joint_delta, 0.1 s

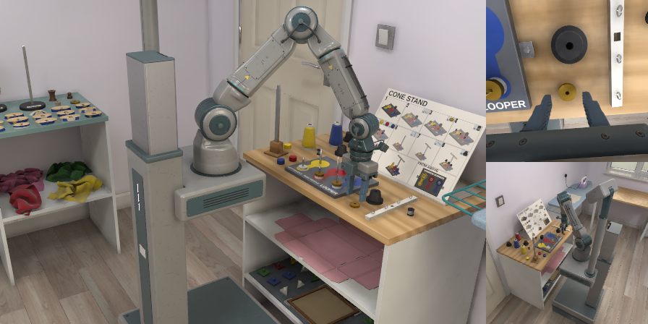R joints 17 38 -32 117 35 35 -73, 387 -305 801, -1 0 -100, -1 -100 0, 46. Torso joints 466. Base. Camera -706 -1329 1524, 50 77 -39, 84 -54 1

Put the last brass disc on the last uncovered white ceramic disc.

R510513513499510486492500 B500500500
